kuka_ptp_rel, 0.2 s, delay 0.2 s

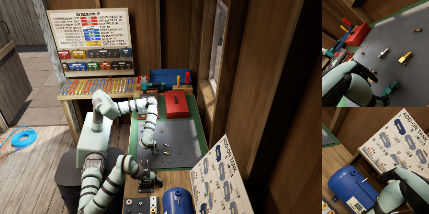R joints 3 95 58 117 138 -121 74, 387 -399 360, 0 0 -100, 100 0 0, 81, tips 13 -10 103, 18 89 104, 3 90 105. L joints 106 36 -100 119 -144 127 -50, 409 107 50, 0 0 -100, -35 -94 0, 23, tips 13 -14 105, 13 -64 105, 6 -36 62. Torso joints 163. Base. Camera 420 -1111 1359, 3 80 -60, 100 -6 -2

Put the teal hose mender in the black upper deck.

R: PTP_REL {A1 -0.01, A2 -0.01, A3 0.05, A4 0.03, A5 0.04, A6 -0.05, A7 0.05}
L: PTP_REL {A1 -0.97, A2 -0.67, A3 -0.61, A4 -0.97, A5 -0.65, A6 -0.77, A7 0.43}
L: GRIP(11.4)
L: SET_thumb({thumb_x 0.1, thumb_y -3.2, thumb_z 0.1})
L: SET_index({index_x 0.0, index_y 4.0, index_z 0.0})
